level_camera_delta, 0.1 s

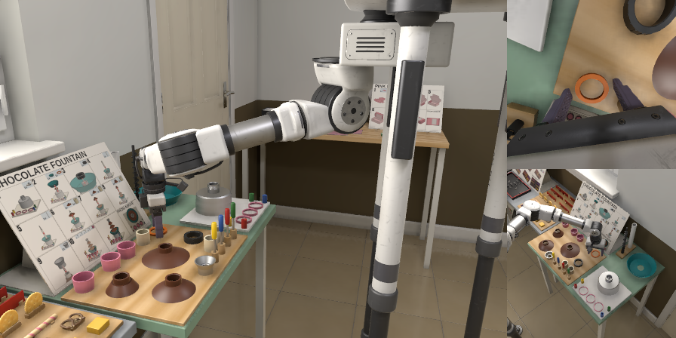R -292 540 1156, 1 100 1, 34 0 -94, 74. Base. Camera 562, 0 29 96, 100 0 0

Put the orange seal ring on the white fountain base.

R500500500500500501470
